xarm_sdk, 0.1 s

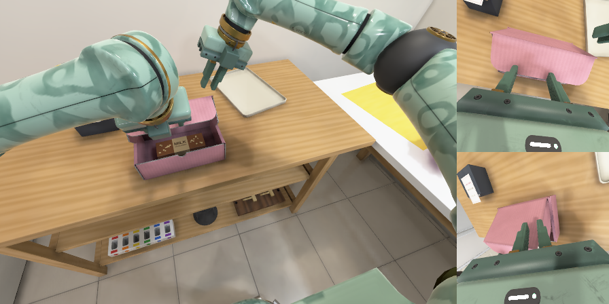R 639 -109 192, 16 42 -89, 2 -91 -42, 18. L 523 19 186, 58 1 -82, 1 -100 -1, 60. Base. Camera 193 -23 465, 60 -19 -78, -30 -96 0
right.set_servo_cartesian([639.2, -108.8, 192.1, -154.6, -8.5, -3.0])
right.set_gripper_position(136)
left.set_servo_cartesian([523.3, 19.4, 186.5, -179.5, -35.2, 0.2])
left.set_gripper_position(461)
base.move(0.0, 0.0, 0.0)

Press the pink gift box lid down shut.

right.set_servo_cartesian([653.1, -62.1, 176.5, -153.4, -3.7, -1.6])
left.set_servo_cartesian([523.8, 19.4, 186.0, -179.5, -35.2, 0.2])
left.set_gripper_position(463)
base.move(0.1, -0.1, 0.0)
